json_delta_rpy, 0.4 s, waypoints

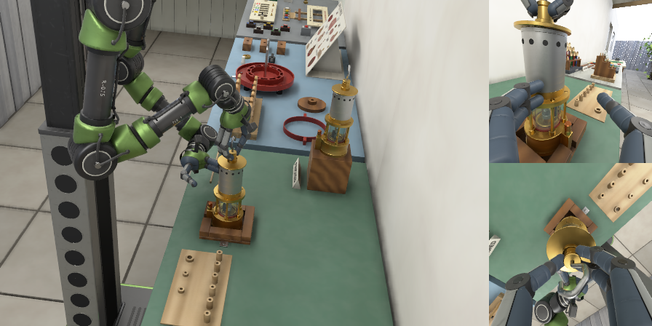R 335 -47 1111, 0 0 -100, -68 -73 0, 11, tips 0 -14 144, 12 15 145, -12 13 146. L 269 -27 996, 49 -87 1, -87 -49 -1, 76, tips 0 47 145, 12 -46 147, -12 -46 146. Base. Camera 420 -1333 1901, -3 84 -54, 99 9 8

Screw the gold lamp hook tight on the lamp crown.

{"right": {"position": {"x": -0.9, "y": -1.1, "z": 1.7}, "rotation": {"roll": 0.0, "pitch": 0.0, "yaw": 3.7}, "grip": 0.00, "thumb": {"thumb_x": 0.0, "thumb_y": 34.0, "thumb_z": -21.9}, "index": {"index_x": 0.0, "index_y": -26.8, "index_z": -13.4}, "middle": {"middle_x": 0.0, "middle_y": -26.4, "middle_z": -14.3}}, "left": {"position": {"x": -0.5, "y": 0.3, "z": -2.4}, "rotation": {"roll": 0.0, "pitch": 0.8, "yaw": 0.1}, "grip": 0.61, "thumb": {"thumb_x": 0.0, "thumb_y": 0.5, "thumb_z": 0.0}, "index": {"index_x": 0.0, "index_y": -0.3, "index_z": 0.0}, "middle": {"middle_x": 0.0, "middle_y": -1.3, "middle_z": 0.1}}, "base": {"forward": 0.1, "left": 0.0, "turn_left": 0.0}}
